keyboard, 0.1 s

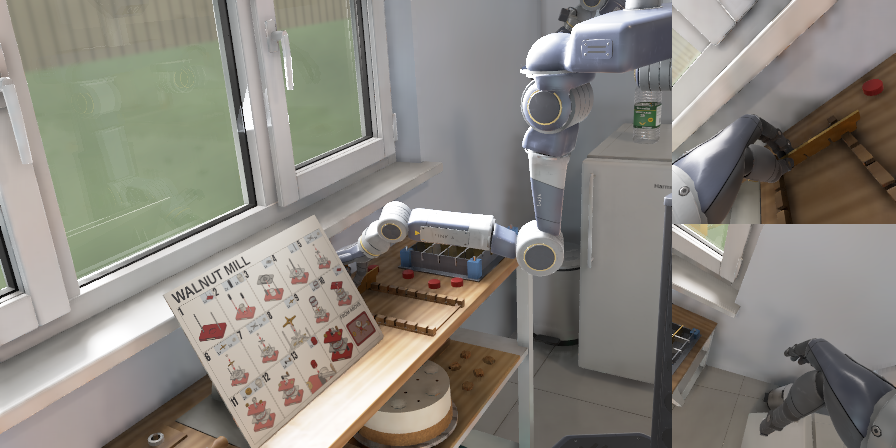R 580 284 1880, 0 100 0, -65 0 76, 96, tips 15 -12 123, 21 106 124, 4 106 125, -13 107 122, -28 104 102. L -36 656 1424, -14 99 10, 81 17 -57, 0, tips 15 -40 124, 24 -54 125, 7 -54 126, -10 -40 59, -21 -40 53. Base. Camera 706, -3 33 94, 99 10 0

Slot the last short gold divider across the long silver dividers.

L> r11 little 0 -1 -2
